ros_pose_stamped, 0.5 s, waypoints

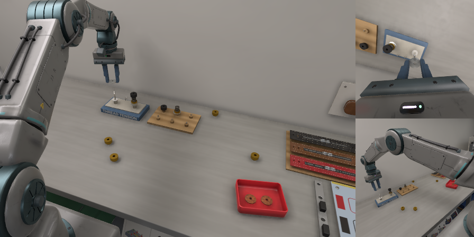R 712 216 959, -1 -1 -100, -38 92 0, 29. Base. Camera -73 -326 1435, 77 26 -58, 33 -94 3
pose: {position: {x: 0.7116, y: 0.2161, z: 0.9593}, orientation: {x: 0.194, y: -0.981, z: 0.002, w: 0.005}}
gripper: {position: 0.0291}
base: {forward: 0.0000, left: 0.0000, turn_left: 0.000}

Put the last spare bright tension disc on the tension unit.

pose: {position: {x: 0.7120, y: 0.2153, z: 0.9217}, orientation: {x: 0.193, y: -0.981, z: 0.002, w: 0.006}}
gripper: {position: 0.0231}
